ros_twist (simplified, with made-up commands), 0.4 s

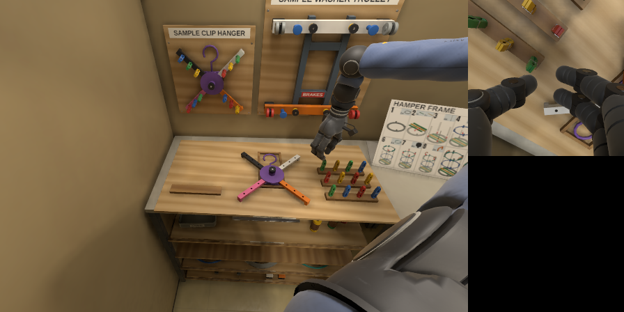R 508 -730 960, 0 1 -100, 2 100 1, 21, tips 0 -22 176, 15 21 178, -15 21 178. Base. Head -32 41. Camera 137 -67 1546, 63 -39 -67, -53 -85 -1

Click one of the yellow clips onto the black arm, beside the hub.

twist: {linear: {x: -0.054, y: -0.117, z: -0.017}, angular: {x: 0.01, y: 0.01, z: 0.51}}
gripper: {position: 0.021}
thumb: {thumb_x: 0.000, thumb_y: 0.000, thumb_z: 0.000}
index: {index_x: 0.000, index_y: 0.000, index_z: 0.000}
middle: {middle_x: 0.000, middle_y: 0.000, middle_z: 0.000}
cmd_vel: {linear: {x: 0.000, y: 0.000}, angular: {z: 0.000}}
head: {pan: 0.00, tilt: 0.00}
